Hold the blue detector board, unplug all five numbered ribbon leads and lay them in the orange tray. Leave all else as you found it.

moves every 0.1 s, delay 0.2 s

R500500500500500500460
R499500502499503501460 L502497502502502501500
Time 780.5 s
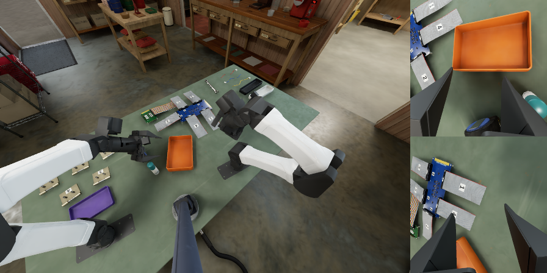C556 R529622363489586550582536455075 L450631329556574537497547412075

R497501505498506504460 L504491505505506503500
R495502507497511506460 L505488509509510506500
R493502509496513508465 L506488512511514508500
R492502511495515508500 L506492515512515509500
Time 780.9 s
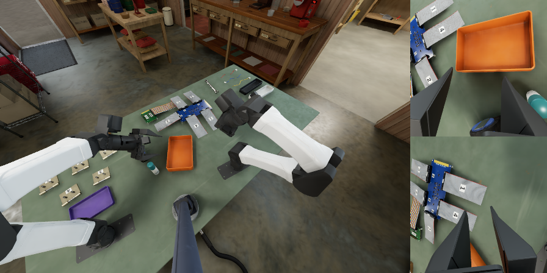C556 R528622365490587549577538449033 L451628331556574538489552415075

R491502512495515509500 L504495518512515509500
R491503512495516509500 L503499519512515509500
R490504513495516509500 L502501519512516509500
R490505513495516508500 L502503519512516509500
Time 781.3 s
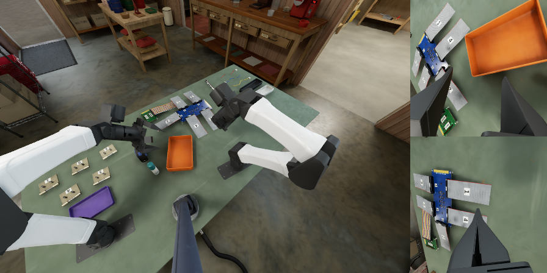C556 R526623369490588545560542432000 L453625337555574539467562429075

R490505513495516508500 L501505520513516509500
R490505513495516509500 L501505521513516509500
R490505514496516509500 L500505521512516509500
R489505514496516509500 L501505521512516509500
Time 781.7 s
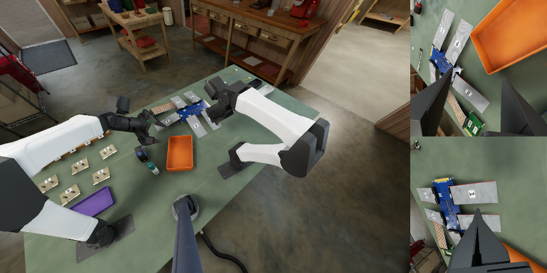C556 R522625373490590542540542418000 L453627344555574540447567448075

R488505515496516508500 L501506521512516509500
R487506515495516508500 L502506521512515509500
R487507516495516508500 L502506522512515509500
R487507516496516509500 L502506522512515509500
